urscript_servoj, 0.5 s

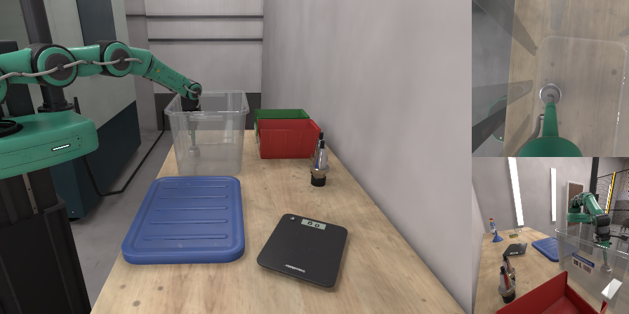R joints -97 83 -7 44 13 51 124, -65 648 21, -20 15 -97, 58 82 1, 0. Torso joints 846. Camera 876 -79 489, -64 66 -39, 72 69 0
servoj([-1.6870, 1.4514, -0.1290, 0.7684, 0.2322, 0.8833, 2.1674])
rq_move(255)
set_torso([0.846])

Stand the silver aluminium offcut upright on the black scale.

servoj([-1.6853, 1.4786, -0.1376, 0.7361, 0.2366, 0.9018, 2.1674])
